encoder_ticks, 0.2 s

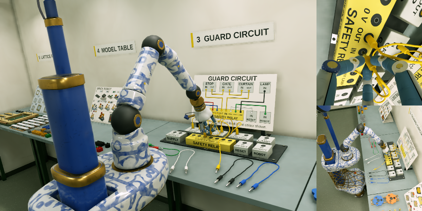R joints -9 38 -13 107 20 12 -11, 614 -23 835, 41 -6 -91, 90 -12 42, 13, tips 0 -18 146, 12 4 147, -13 3 146. Torso joints 499. Base. Camera -553 -697 1322, 73 64 -24, 63 -77 -12
1941,2480,1899,3269,2280,2181,1925,13,0,-18,146,12,4,147,-13,3,146,499,0,0,2048

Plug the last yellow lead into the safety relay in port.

1941,2480,1899,3268,2280,2182,1925,16,0,-19,147,17,10,147,-17,9,146,499,0,0,2048
